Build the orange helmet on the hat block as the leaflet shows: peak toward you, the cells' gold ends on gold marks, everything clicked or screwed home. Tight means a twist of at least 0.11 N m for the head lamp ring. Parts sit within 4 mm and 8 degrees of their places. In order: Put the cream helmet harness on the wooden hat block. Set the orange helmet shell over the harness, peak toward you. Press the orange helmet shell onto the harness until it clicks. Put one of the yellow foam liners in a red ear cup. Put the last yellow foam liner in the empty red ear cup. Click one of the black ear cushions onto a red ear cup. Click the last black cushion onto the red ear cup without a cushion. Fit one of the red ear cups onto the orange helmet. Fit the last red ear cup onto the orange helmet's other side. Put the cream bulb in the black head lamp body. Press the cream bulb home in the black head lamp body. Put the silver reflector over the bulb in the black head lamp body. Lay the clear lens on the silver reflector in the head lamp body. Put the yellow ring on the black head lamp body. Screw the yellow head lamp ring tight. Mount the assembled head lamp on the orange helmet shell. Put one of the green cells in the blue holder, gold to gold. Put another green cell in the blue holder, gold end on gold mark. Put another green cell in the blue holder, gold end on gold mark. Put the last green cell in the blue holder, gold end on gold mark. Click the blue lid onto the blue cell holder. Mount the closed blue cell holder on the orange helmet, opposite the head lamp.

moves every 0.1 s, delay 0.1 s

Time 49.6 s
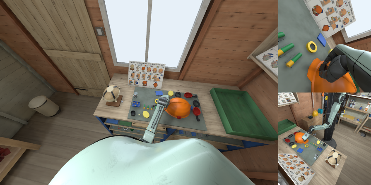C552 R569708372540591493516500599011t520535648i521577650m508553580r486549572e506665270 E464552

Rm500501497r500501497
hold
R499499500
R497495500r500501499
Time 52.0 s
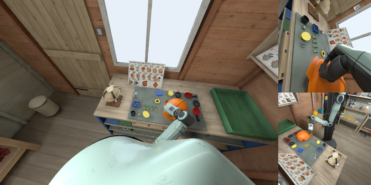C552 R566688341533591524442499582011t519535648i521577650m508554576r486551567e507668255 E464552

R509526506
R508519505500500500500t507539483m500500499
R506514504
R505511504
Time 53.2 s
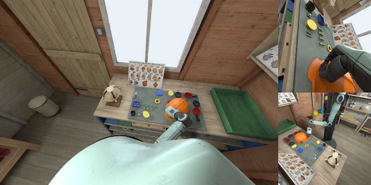C552 R574708345534591524441500581013t519534648i520577650m508554575r486551567e510667257 E464552

Ri500501500
Rt500500499
Rt500498500i500502500
Rt500493500i499506500m500499504r500499503
Rt500490500i499511499m500499507r500498507
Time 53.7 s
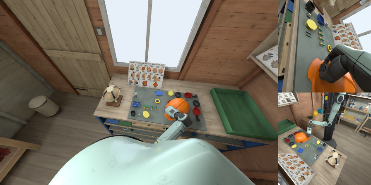C552 R574708345534591524441500581017t519531648i520580650m508554575r486551568e510667257 E464552

Rt500493500i499507500m500501508r500497508
Rt501498500i500503500m500500507r500498508
Ri500499500m500500507
Rm500500503r500500503
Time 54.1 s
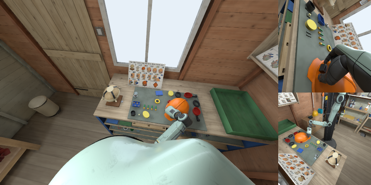C552 R574708345534591524441500581028t519524648i519589650m508553585r486548577e510667257 E464552

Rm500500503r500500502
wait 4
Rm500500501
hold
hold
R500496500
R500491500
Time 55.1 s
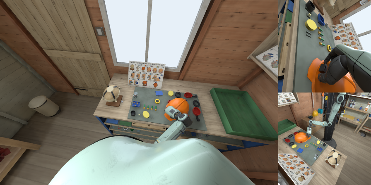C552 R574708345534591524441500581027t520524648i520588650m508553589r486548580e510667257 E464552

R500483500500502501500
R499476500499505502500t500499500i500501500
R499473501499510503500
R500475502498516504500
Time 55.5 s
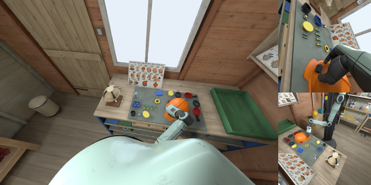C552 R574701345533592522444500583027t520524648i520588650m508553590r486548580e511667258 E464552

R501481502497521506500
R501487502497525507500
R501491502498528508500
R500492501499528508500
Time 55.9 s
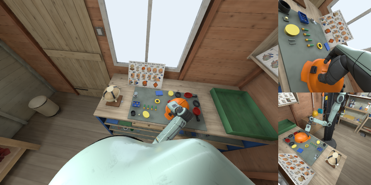C552 R574692345530595509473500596028t520524648i520589650m508553590r486548580e510667259 E464552

R501493501500528508500
R501493501501528508500
R501493501502528508500
R501493501502528508500
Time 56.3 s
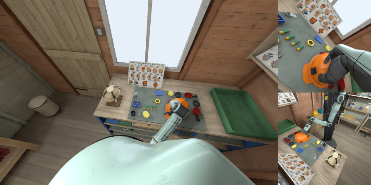C552 R574689345518598498516499599028t520524648i520589650m508553590r486548580e509667260 E464552

R502493500503528508500
R502493500504528507500
R501493499505527506500
R500493499505527506500
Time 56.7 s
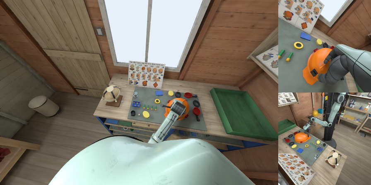C552 R574686345505600498557499582028t520524648i520589650m508553590r486548580e508667261 E464552

R500494499506528506500
R501494499507528505500
R500497498507528504500
R500499498507528503500
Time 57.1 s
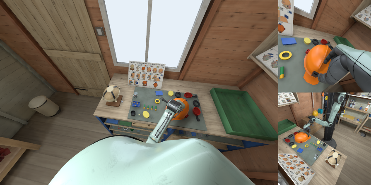C552 R574683345497600508586499551028t520524648i520589650m508553590r486548580e506667261 E464552

R500502499508527502500
R499505499508527502500
R499507499508528501500
R498508499508528500500
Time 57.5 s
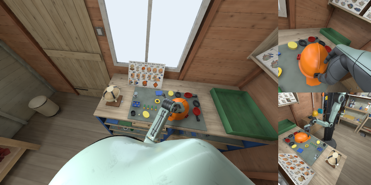C552 R574684345499598521599499510028t520524648i520589650m508553590r486548580e503668261 E464552

R498508499508527499500
R498507499508527498500
R498507499508528497500
R498508500508528497500
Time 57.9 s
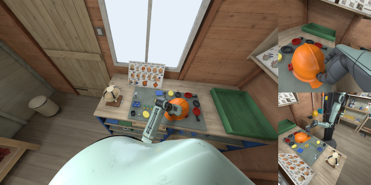C552 R574687345512594532595499468028t520524648i520589650m508553590r486548580e501668262 E464552

R497508501507528496500
R497508501506526496500
R498509501505522496500
R499510501503517497500
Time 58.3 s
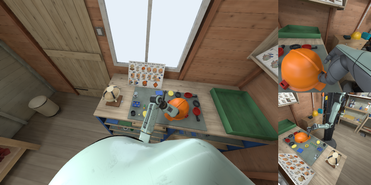C552 R574690345532589533573499431028t520524648i520589650m508553590r486548580e501666268 E464552

R499509500502511498500
R500506500501505499500
R500503500
hold
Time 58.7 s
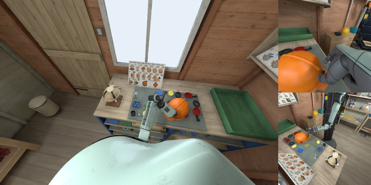C552 R574694345541586529559500419028t520524648i520589650m508553590r486548580e501665271 E464552

hold
hold
hold
R500505499
R500512499500499501500
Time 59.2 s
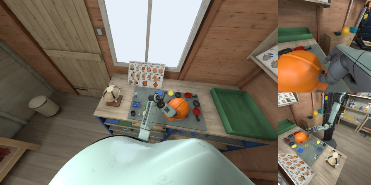C552 R574695345541586529559500419028t520524648i520589650m508553590r486548580e501665272 E464552

R500519499500498501500
R501523500500498500500
R500522500500498500500
R500518500
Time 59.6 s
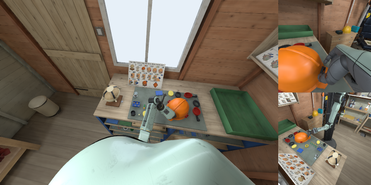C552 R574704345539587530561500421028t520524648i520589650m508553590r486548580e501666270 E464552

R500511499
R500506499
hold
hold
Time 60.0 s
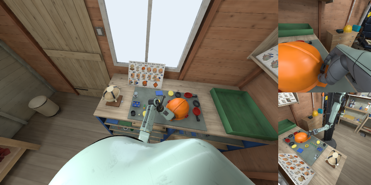C552 R574708345539587530561500421028t520524648i520589650m508553590r486548580e501666269 E464552

Rt500501500i500499500
R499500500t500505500i500495500
Rt500508500i501492500
R500501500t500511500i501490500
Rt500510500i501489500
Rt500499500i500499500
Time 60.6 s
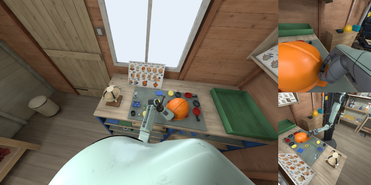C552 R574708345539587530561500421017t520531648i520581650m508553590r486548580e501666269 E464552

Rt501508497i501491497m500500498r500501499
R500500500t502524492i504476491m500499496r500500497
Rt504538485i507464484r500500496
Rm500500496
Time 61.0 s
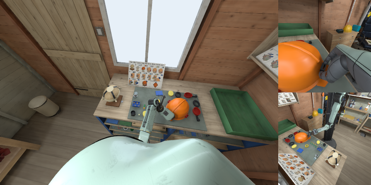C552 R574708345539587530561500421012t520534648i521577649m508553588r486549579e500666269 E464552

Rt504538485i507464484m500500496r500500497
Rm500500496r500500497
Rm500500496r500500497
Rm500500496r500501497
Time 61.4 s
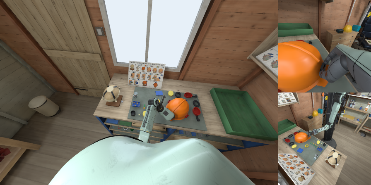C552 R574708345539587530561500421011t520535648i521577649m509552583r486548574e501666269 E464552

Ri507463484m500500496r500501497
hold
Rm500501497r500501497
hold
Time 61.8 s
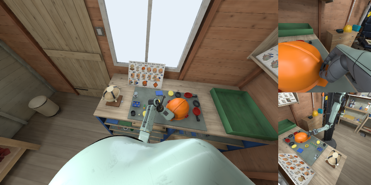C552 R574708345539587530561500421011t520535648i521577649m509552578r486549571e501666269 E464552

hold
R500495500502500498500m500501499r500502499
R500490500504500495500
R500485501507500492500
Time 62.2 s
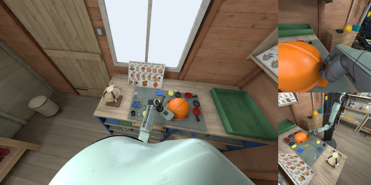C552 R574708345540586531561500421011t520535648i521577649m509554576r486550568e500666268 E464552

R501482501510500488500
R501482500511500486500
R501484500511500486500
R500487501512500485500
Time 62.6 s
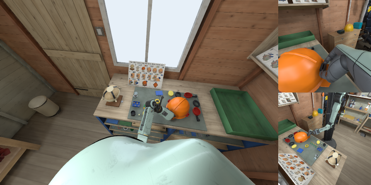C552 R575700346553574541561500421012t519535648i521577649m509554575r486552568e497668263 E464552

R501489501512500485500
R501491501512500485500
R501491501512500485500t509537484
R501492500512500485500
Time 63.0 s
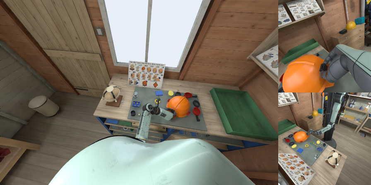C552 R576694347567552552561500421011t516535648i521577649m509554575r486552568e495669257 E464552

R501492501512500486500
R501487501510500488500
R501480500508500490500
R501472500505500493500
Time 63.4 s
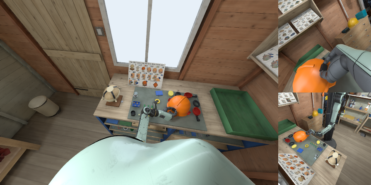C552 R577689348576529559561500421011t518536648i521577650m509554575r486552568e494669254 E464552

R501466500503500496500
R500471500502500498500
R500480499
R500489500
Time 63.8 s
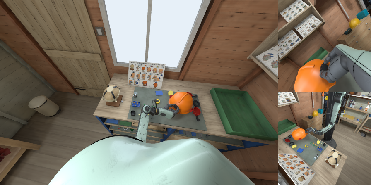C552 R578676348577522560561500421011t518536648i521578650m509554575r486552568e494669254 E464552

hold
hold
hold
R495497500502499498500
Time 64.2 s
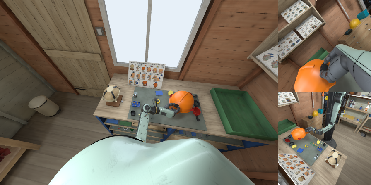C552 R578674348577522560561500421011t518536648i521578650m509554575r486552568e494669254 E464552

R488494500t509536485
R478490501502497497500
R470486502503496497500
R463482502503495497500
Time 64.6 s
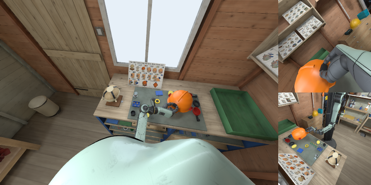C552 R572671348576520562563500423011t518536648i521578650m509554575r486552568e493670252 E464552

R458480503503494496500
R455479503503493496500
R455479503503493497500
R456480504504493497500
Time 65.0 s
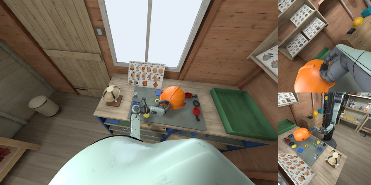C552 R554663350571516569570500428011t518536648i520578650m509554575r486552567e491670247 E464552

R456479504504493497500
R455479504503494497500
R455479504503494496500
R456479504504493496500
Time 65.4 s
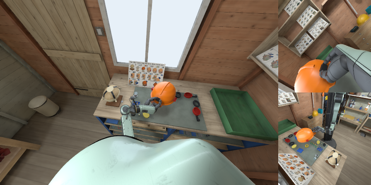C552 R534654352564512576576500435011t519536648i520578650m509554575r486552567e490670247 E464552

R456479504504493497500
R455480504504493498500
R456480504504493497500
R456479504504493497500
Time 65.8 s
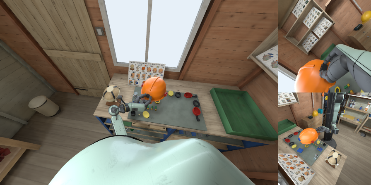C552 R513645354557508582582500443011t519536648i520578650m509554575r486552567e488670249 E464552

R455479504504493497500
R455479504504493497500
R456479504505493498500
R456479504505493498500
